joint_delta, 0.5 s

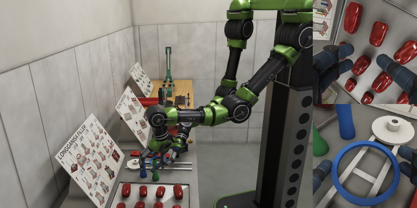R joints -22 6 73 60 -34 34, 638 34 842, 86 15 -48, 22 -97 10, 85, tips 0 -51 146, 12 50 147, -12 52 146. L joints 0 37 63 0 -111 0, 726 222 937, 48 0 -88, -88 0 -48, 29, tips 0 24 146, 12 -22 147, -12 -22 147. Torso joints 687. Base. Camera 871 1117 1567, -20 -91 -36, -97 23 -5

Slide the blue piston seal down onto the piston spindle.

R502497510493496508497t500502500i500499500m500499500 Lt500500500i500500500m500500500 B500500500
